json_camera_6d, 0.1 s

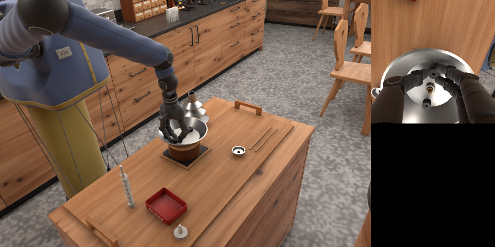R -43 60 1237, 9 83 55, -84 -23 48, 14, tips 0 -21 177, 15 15 178, -15 15 178. Base. Camera 863, -8 -83 -55
{"arm": {"position": [-0.043, 0.060, 1.237], "rotation": [-0.530, 0.505, -0.681, -0.843, -0.232, 0.485], "gripper": 0.014, "thumb": [0.000, -0.021, 0.177], "index": [0.015, 0.015, 0.178], "middle": [-0.015, 0.015, 0.178]}, "base": [0.000, 0.000, 0.000]}

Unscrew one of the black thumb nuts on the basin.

{"arm": {"position": [-0.044, 0.059, 1.236], "rotation": [-0.499, 0.510, -0.701, -0.863, -0.212, 0.459], "gripper": 0.013, "thumb": [0.000, -0.023, 0.177], "index": [0.015, 0.016, 0.178], "middle": [-0.015, 0.015, 0.178]}, "base": [0.000, 0.000, 0.000]}
